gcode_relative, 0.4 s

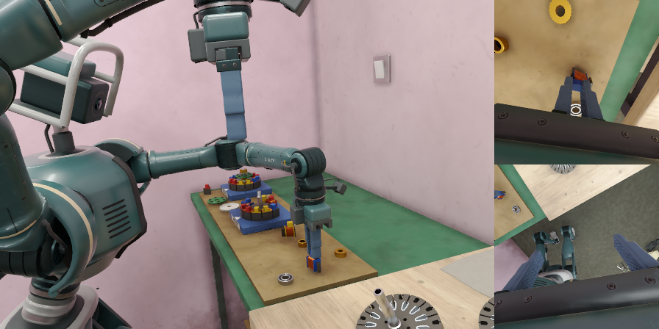R 385 -298 410, 0 0 -100, 0 -100 0, 110. L 529 19 63, 1 0 -100, 22 -98 0, 14. Base. Camera 389 -768 465, 1 97 -23, 99 -3 -10

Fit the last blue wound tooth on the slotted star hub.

T2 G91 G1 X-5.6 Y36.8 Z17.0 A0.2 B0.4 C-13.8 S0.0
